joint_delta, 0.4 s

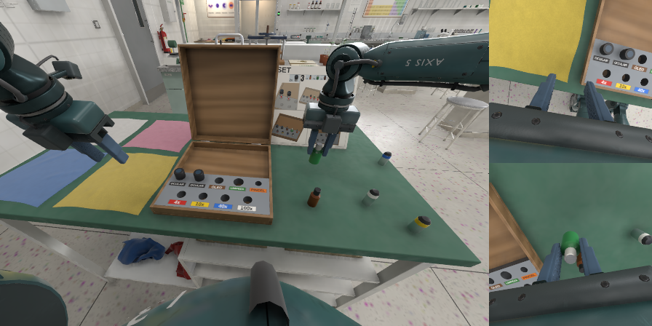R joints 122 30 -117 88 -63 82 -123, 500 -157 918, 0 -1 -100, -14 -99 1, 28. L joints 148 78 -118 129 -76 95 -131, 354 316 974, 29 1 -96, 0 -100 -1, 45. Torso joints 244. Base. Head 6 40. Camera 114 9 1181, 76 7 -64, 10 -100 0

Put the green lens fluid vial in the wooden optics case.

R488413541505514491554496 L499501499501499499500500 B500500500
